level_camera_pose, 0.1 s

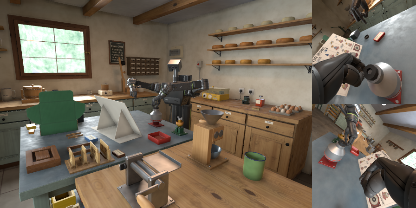R -185 291 1620, 6 97 -25, 23 -25 -94, 0, tips 18 37 67, 15 40 104, 5 37 62, -8 34 56, -19 32 50. L 7 333 1476, -1 100 -1, 100 1 -8, 0, tips 6 -44 97, 17 -59 107, 5 -47 104, -8 -36 47, -18 -35 43. Base. Camera 491, 0 20 98, 100 -2 0
R454573655506597475523475406000t500500500i500500500m500500500r500500500l500500500 L502583619499600499600501492000t500500500i500500500m500500500r500500500l500500500 B500500500

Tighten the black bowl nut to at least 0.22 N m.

R454572656506597475523474406000t500500501i499500500 L503584622500600500599500488000t510485491i499530489m499516491r500501501
